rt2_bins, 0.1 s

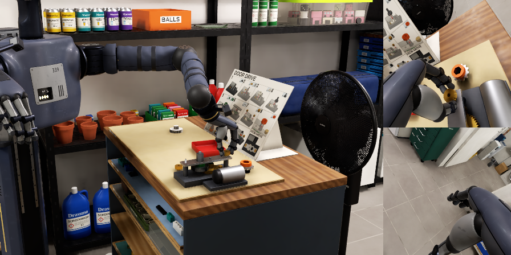R 455 -353 306, 0 0 -100, 100 0 0, 96, tips 15 -12 123, 21 106 124, 4 106 125, -13 107 122, -28 104 102. L 586 306 96, 0 1 -100, -26 -97 -1, 18, tips 14 -29 124, 24 -62 125, 6 -62 125, -10 -43 56, -22 -42 51. Base. Camera 1283 -883 590, -55 78 -29, 82 58 0

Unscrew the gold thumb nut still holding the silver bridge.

0 128 128 128 128 128 128 0 128 128 128 128 128 128 128 128 128 128 128 128 128 128 128 128 128 128 128 128 130 203 128 131 128 128 126 128 128 126 128 128 128 128 128 128 128 128 128 128
